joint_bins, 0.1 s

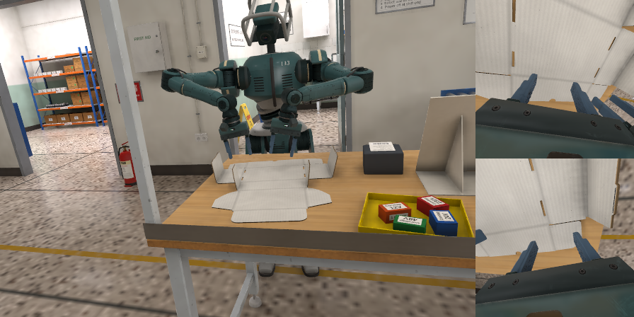R joints 100 42 -115 109 -85 63 -116, 425 -143 59, 0 14 -99, 1 -99 -14, 70. L joints 81 25 -90 93 -93 74 -113, 469 23 67, 0 -24 -97, 0 -97 24, 67. Torso joints 348. Base. Camera 1680 50 414, -95 -15 -28, -13 99 -11

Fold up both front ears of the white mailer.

129 130 127 130 128 130 128 183 131 136 124 139 127 131 132 179 127 128 128 128
